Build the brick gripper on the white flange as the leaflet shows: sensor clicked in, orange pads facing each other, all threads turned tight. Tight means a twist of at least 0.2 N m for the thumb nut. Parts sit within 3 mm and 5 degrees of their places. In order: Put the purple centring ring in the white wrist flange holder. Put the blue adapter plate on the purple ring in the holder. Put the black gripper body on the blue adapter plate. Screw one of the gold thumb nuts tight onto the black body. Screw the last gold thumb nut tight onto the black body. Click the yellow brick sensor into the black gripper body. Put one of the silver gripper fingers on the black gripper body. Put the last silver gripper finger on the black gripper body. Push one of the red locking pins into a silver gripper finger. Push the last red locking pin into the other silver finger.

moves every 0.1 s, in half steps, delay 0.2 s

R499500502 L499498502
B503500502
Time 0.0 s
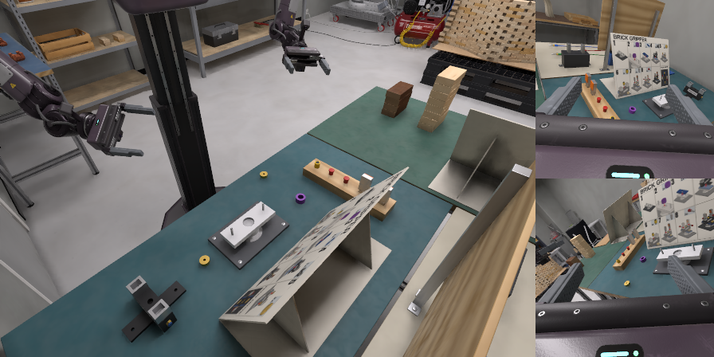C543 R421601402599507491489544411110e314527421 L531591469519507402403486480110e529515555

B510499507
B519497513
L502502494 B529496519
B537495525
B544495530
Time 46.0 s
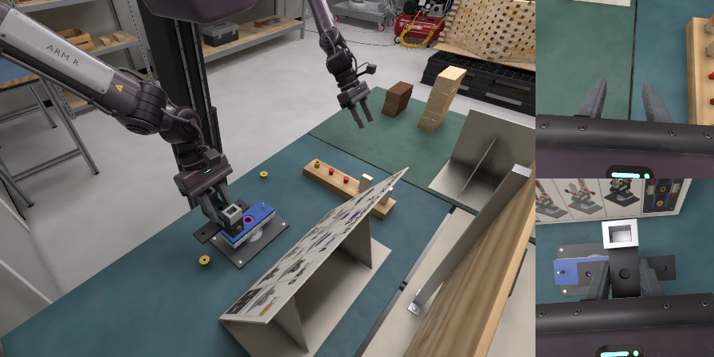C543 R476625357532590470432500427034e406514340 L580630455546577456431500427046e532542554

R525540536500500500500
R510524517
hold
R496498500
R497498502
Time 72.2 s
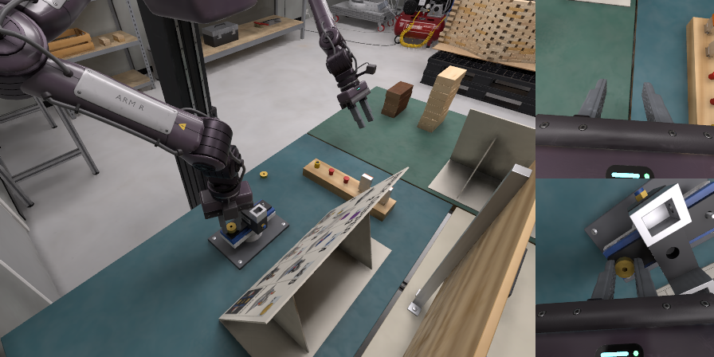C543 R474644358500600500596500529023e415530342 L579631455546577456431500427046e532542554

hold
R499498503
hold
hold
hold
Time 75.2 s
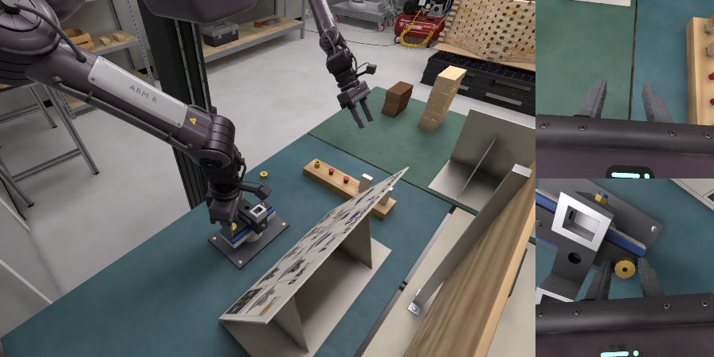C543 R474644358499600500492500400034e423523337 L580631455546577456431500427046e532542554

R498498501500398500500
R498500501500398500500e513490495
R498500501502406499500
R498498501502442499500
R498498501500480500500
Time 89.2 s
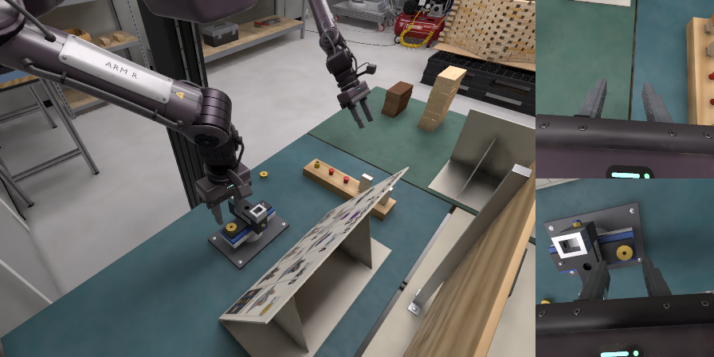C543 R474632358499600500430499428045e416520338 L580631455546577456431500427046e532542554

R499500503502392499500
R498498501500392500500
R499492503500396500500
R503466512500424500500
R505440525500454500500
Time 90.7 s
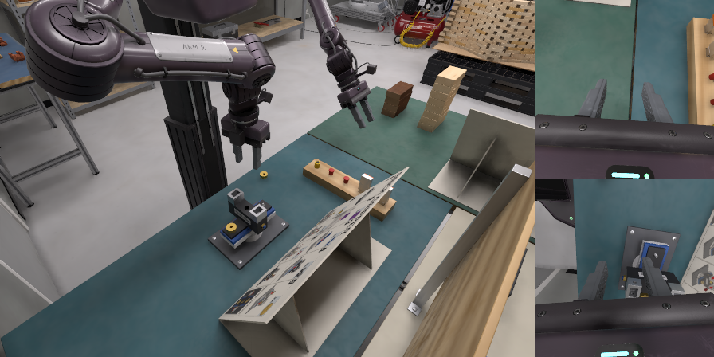C543 R485623398500600500590500456045e445532340 L580631455546577456431500427046e532542554

R519552577500464500500
R519558572500464500500
R515566565502464499500
R512572558502464499500
R508574542500466500500
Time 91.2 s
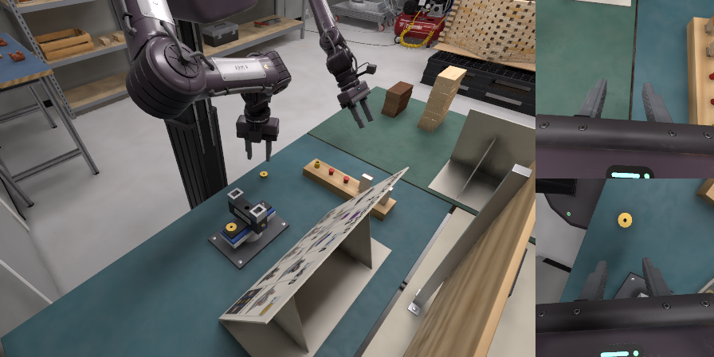C543 R491638419500600500599500489045e463546354 L580631455546577456431499427046e532542554

R506568527502470499500
R502540511501482497500
R498512501
hold
hold
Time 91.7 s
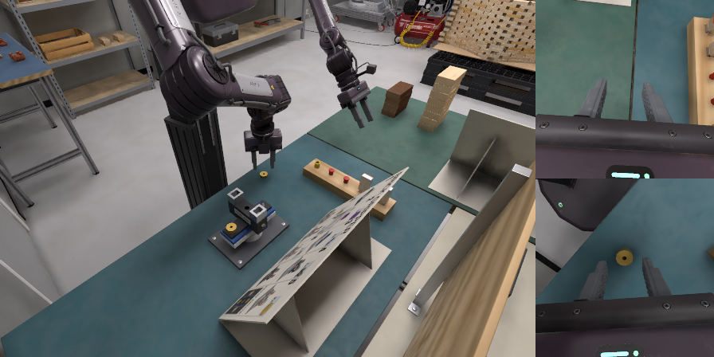C543 R493652426500600499599500511045e468551361 L580631455546577456431499427046e532542554

hold
hold
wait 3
R496520498
R498542497
R497542499501498502500
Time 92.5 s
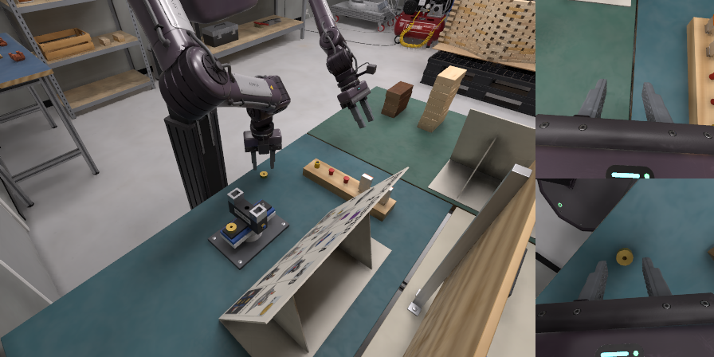C543 R493653426500600500599500511045e468551362 L580631455546577455431499427046e532542554

R497530499
R497514499
R497504499
hold
R497498499499500498460
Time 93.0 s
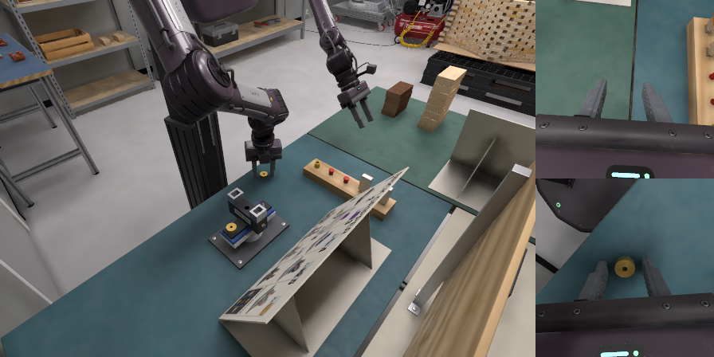C543 R493661425499600500599501512045e468553364 L580631455546577455431499427046e532542554

R499498498499500498460
R499500498500500500460
hold
R497498499502500499468
hold
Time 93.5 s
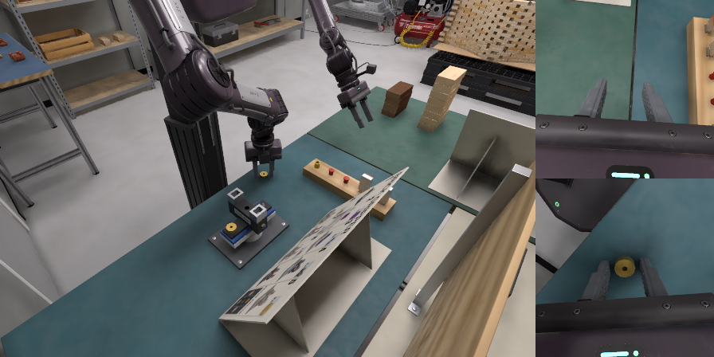C543 R493661425500600500599500512026e468553364 L580631455546577455431499427046e532542554

R497500499
hold
hold
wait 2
R499470498500506500500
R498438492500512500500
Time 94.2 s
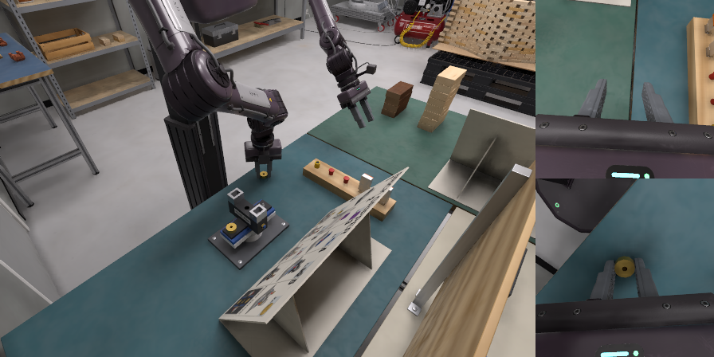C543 R493661425500600500599500512025e468553364 L580631455546577455431499427046e532542554

R498424469500522500500
R497424446498530501500
R498436420498532501500
R497452403500532500500
R498466393500534500500
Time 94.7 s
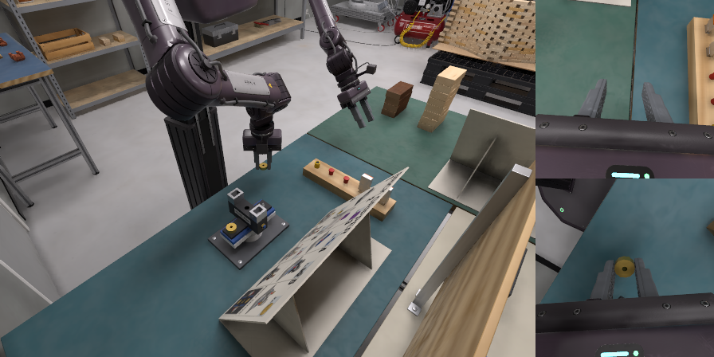C543 R493644417500600500600500493025e461545352 L580631455546577455431499427046e532542554

R498476393500534500500
R498484393500532500500
R498490397500530500500
R500504419500526500500
R499516450500518500500
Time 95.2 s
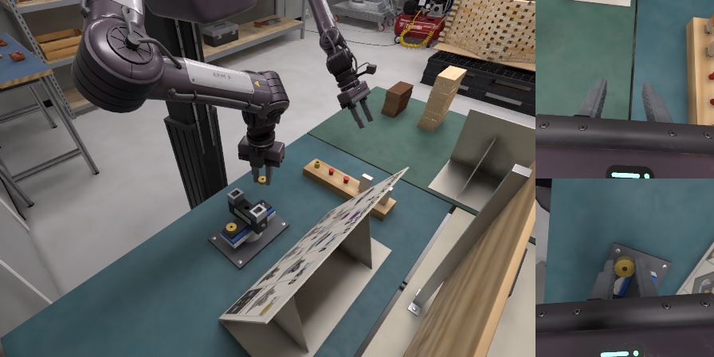C543 R493637388500600500593500463025e444532340 L580631455546577455431499427046e532542554

R499512475497510499500
hold
R498500501500500500500
hold
hold
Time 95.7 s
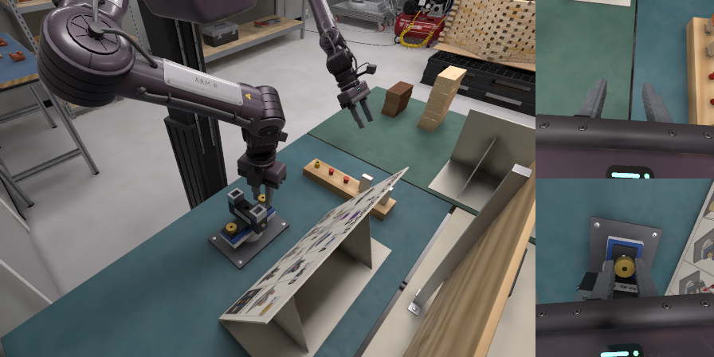C543 R494639378500600499588500452025e442531339 L580631455546577456431500427046e532542554

R497506502
R497512502
R498512501
R500508500
R498508501
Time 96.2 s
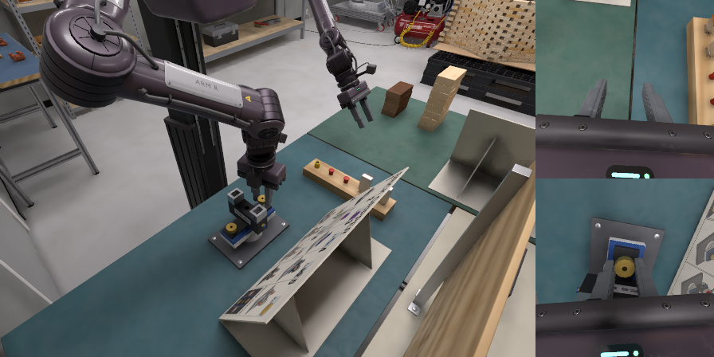C543 R493641378500600500588500452025e442532340 L580631455546577456431500427046e532542554

R497508499
R497506499
hold
hold
R498500501500546500500
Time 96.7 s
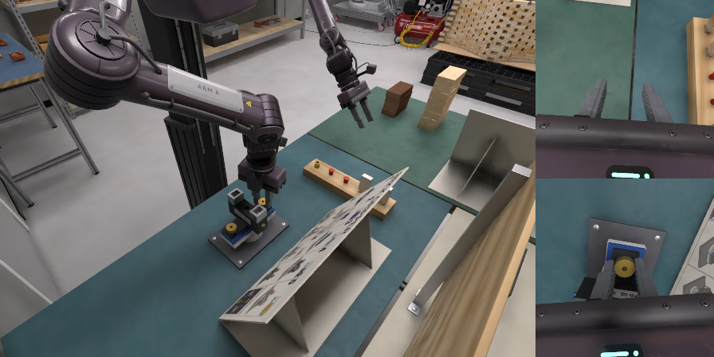C543 R493643378500600500588500452025e442533340 L580631455546577456431499427046e532542554

R498500501500592500500
R498500501500606500500
R498502501498608501500
R498502501498608501500
R498502501499608498500
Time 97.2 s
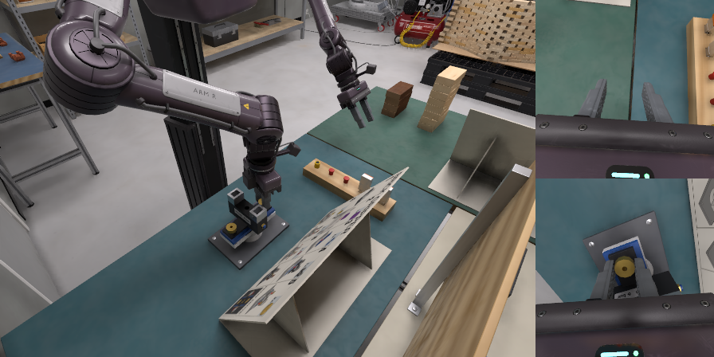C543 R493643378500600500541500409025e440536341 L580631455546577456431499427046e532542554

R497502499499608498500
R497502499498608501500
R499502498498608501500
R499502498497608499500
R499502498497608499500
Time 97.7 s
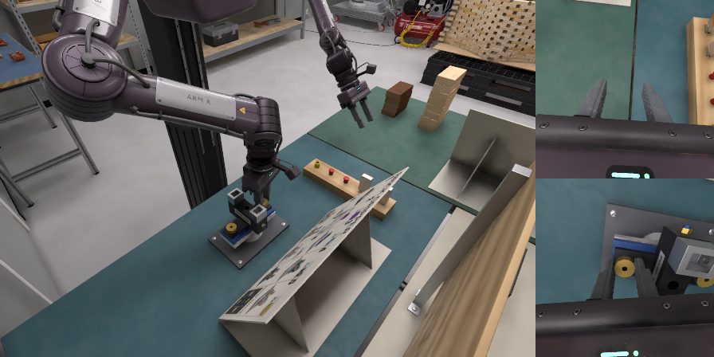C543 R493643378499600500435500424025e434541344 L580631455546577456431499427046e532542554

R499502498498608501500
R496502498500608500500
R496502498498608501500
R496502498498608501500e493514511
R496502498497608499500
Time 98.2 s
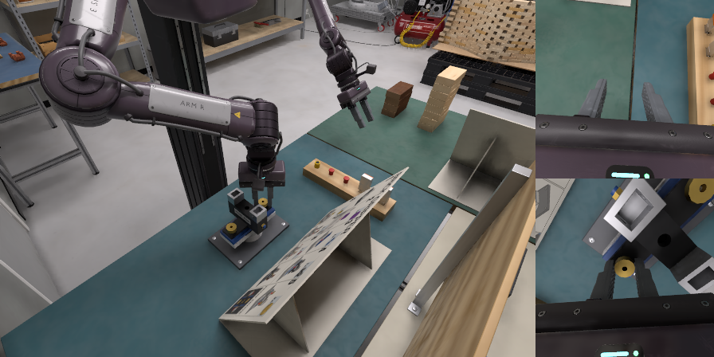C543 R494643379500600500400500507025e431545347 L580631455546577456431499427046e532542554

R496502498498608501500
R496502498500608500500
R496502498499608498500
R495502499498606501500
R495502499500608500500
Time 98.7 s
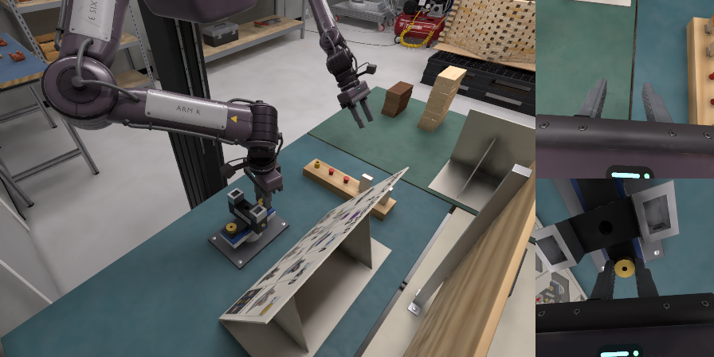C543 R494643378500600500464500593025e427550352 L580631455546577455431499427046e532542554

R495502499500608500500
R496502500498608501500
R496502500498608501500
R496502500500606500500
R496502500500606500500e492518526
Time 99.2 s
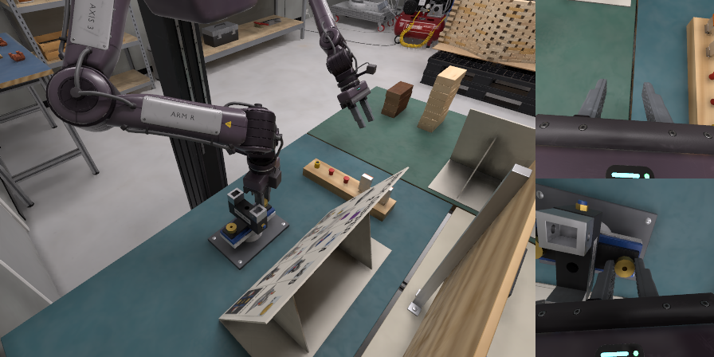C543 R494643378500600500553500585025e424555357 L580631455546577456431499427046e532542554

R496502500498608501500
R496502500498600501510
R496502500500562500509
R496502500500522500500
hold
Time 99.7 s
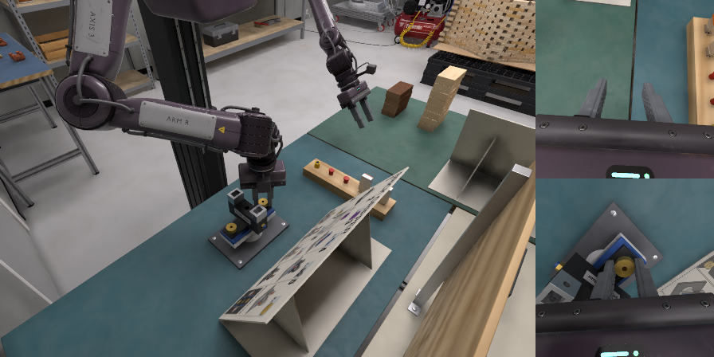C543 R494643378500600500600500504025e420561365 L580631455546577456431499427046e532542554

hold
hold
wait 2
R498498501500456500500
R498498501500412500500
R500498500500398500500
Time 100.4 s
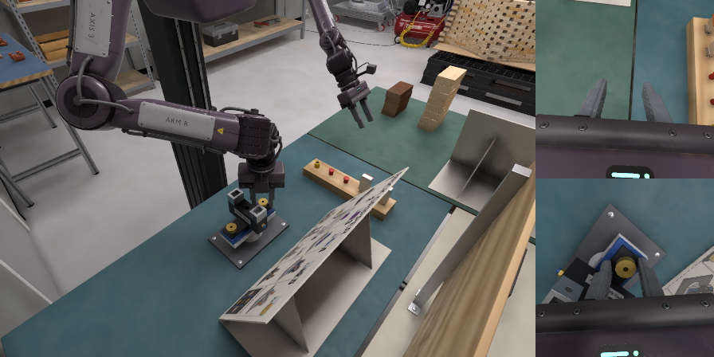C543 R493644378499600500600501507034e420560364 L580631455546577456431499427046e532542554

R500500500500398500500
R498500501500398500500
R498498501502398499500
R498498501503398501500
R497498499500398500500
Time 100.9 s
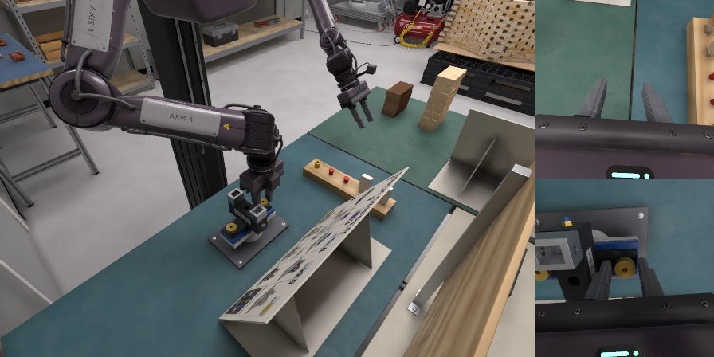C543 R493644378500600499551501586034e423555357 L580631455546577456431499427046e532542554

R498498501500398500500e518478476
R498498501500398500500
R498500501500398500500
R498500501500398500500
R498498501500398500500
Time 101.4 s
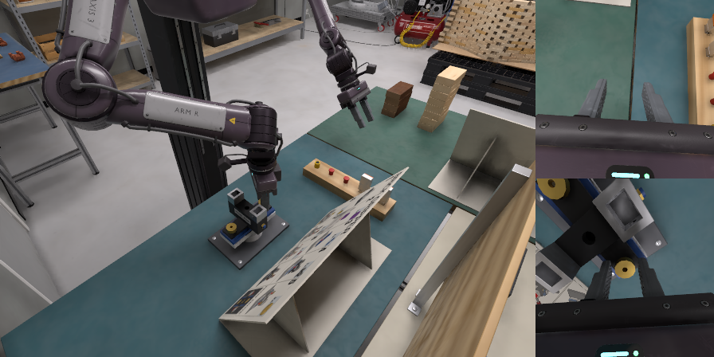C543 R494644378500600500457500590034e428549351 L580631455546577456431500427046e532542554

R497498499500398500500
R498498501501396502500
R498498501500396500500
R498500501502398499500
R498500501500398500500
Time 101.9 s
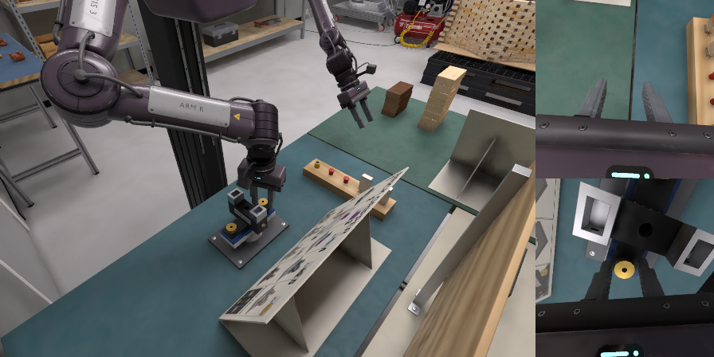C543 R493644378499600500403499524034e431546348 L580631455546577456431500427046e532542554

R497498499500398500500
R498498501500398500500
R498498501500398500500
R498498501501398502500
R500498500501398502500
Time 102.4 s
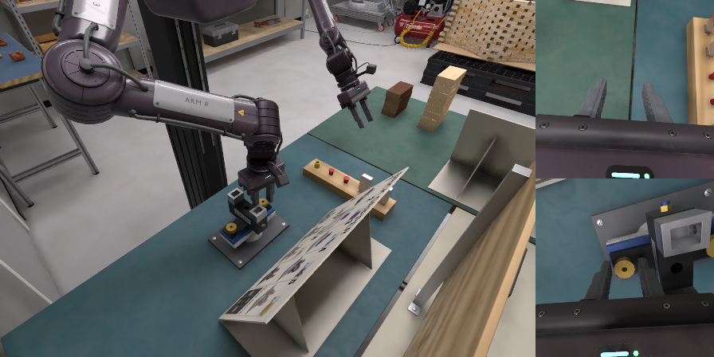C543 R493644378500600499433499426034e435541344 L580631455546577456431500427046e532542554

R500500500502398499500
R498500501502398499500e519480489
R496498500500398500500
R498498501500398500500
R498498501500404500500
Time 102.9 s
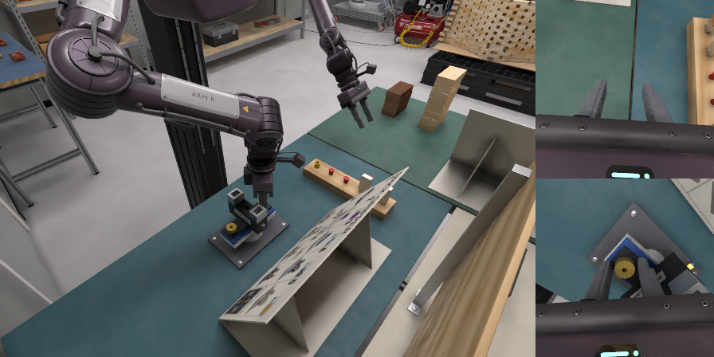C543 R494643378499600500525500403034e440536342 L580631455546577456431500427046e532542554

R500498500502440499500
hold
R496500500
R497500502500500500466
hold
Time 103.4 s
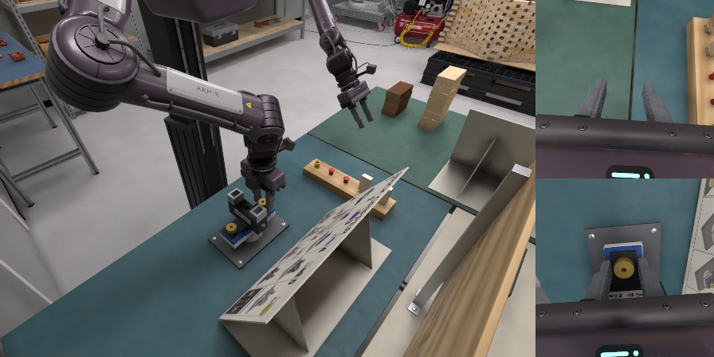C543 R494643378500600500572500431034e441534341 L580631455546577456431499427046e532542554

hold
hold
hold
hold
R497498499500508500500
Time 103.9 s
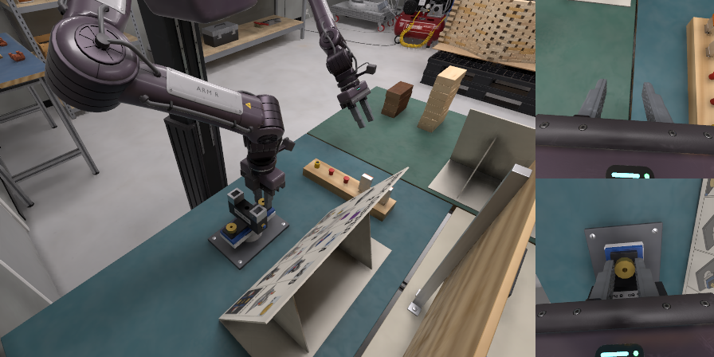C543 R494643378500600500572500431025e441534341 L580631455546577456431499427046e532542554

R497498499500544500500
R497498499498582501500
R498498501498600501500
R498498501500602500500
R498498501499602498500
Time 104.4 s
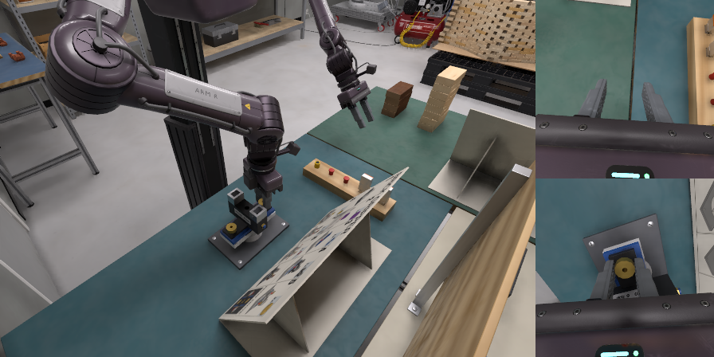C543 R494643378499600500538500407025e439537342 L580631455546577456431499427046e532542554

R498498501499602498500
R498500501500604500500
R498500501498602501500
R498500501498602501500
R498500501500602500500
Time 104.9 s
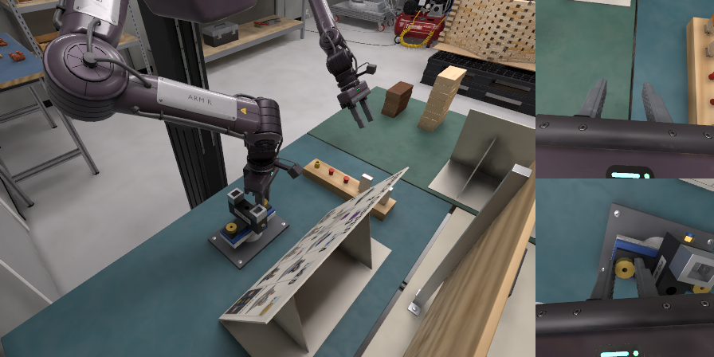C543 R494643378499600500444500417025e435541345 L580631455546577456431500427046e532542554

R498500501498602501500
R498500501498604501500e493514508
R499500503499604498500
R499500503500602500500
R499500503500602500500
